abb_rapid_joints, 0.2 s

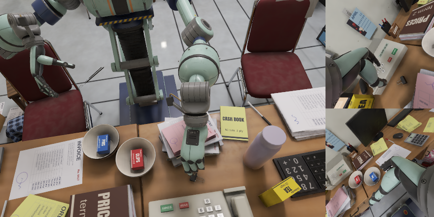R joints 49 61 -27 135 -117 89 -52, 494 -215 270, 34 73 -59, 64 -64 -41, 96, tips 15 -12 123, 21 106 124, 4 106 125, -13 107 122. L joints 77 13 -48 41 43 -60 -9, 817 187 164, 18 19 -97, -91 42 -8, 31, tips 15 -15 124, 15 -79 125, 6 -43 74, -10 -40 66. Torso joints 313. Camera 1001 120 747, -56 -1 -83, 12 99 -9
T_ROB_R: MoveAbsJ [49.4,60.8,-26.8,135.1,-116.8,89.0,-52.5], vmax, fine, tool0;
T_ROB_R: g_MoveTo 96.0;
T_ROB_R: Set_thumb [14.9,-12.0,123.1];
T_ROB_R: Set_index [21.1,105.6,124.2];
T_ROB_R: Set_middle [3.9,106.3,125.3];
T_ROB_R: Set_ring [-12.5,106.7,121.6];
T_ROB_L: MoveAbsJ [77.5,12.8,-48.3,41.0,43.0,-60.3,-9.0], vmax, fine, tool0;
T_ROB_L: g_MoveTo 30.8;
T_ROB_L: Set_thumb [15.1,-15.2,124.3];
T_ROB_L: Set_index [15.5,-78.6,125.0];
T_ROB_L: Set_middle [6.2,-43.4,74.3];
T_ROB_L: Set_ring [-10.1,-40.1,66.1];
Set_torso [313.4];

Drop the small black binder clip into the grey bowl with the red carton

T_ROB_R: MoveAbsJ [49.6,60.5,-26.4,134.9,-116.5,89.5,-52.7], vmax, fine, tool0;
T_ROB_L: MoveAbsJ [77.5,12.6,-47.5,41.0,42.4,-60.7,-9.3], vmax, fine, tool0;
T_ROB_L: g_MoveTo 30.7;
T_ROB_L: Set_thumb [15.2,-15.0,124.3];
T_ROB_L: Set_index [15.5,-78.8,125.0];
T_ROB_L: Set_middle [6.0,-43.5,74.8];
T_ROB_L: Set_ring [-10.1,-40.1,66.8];
Set_torso [290.8];
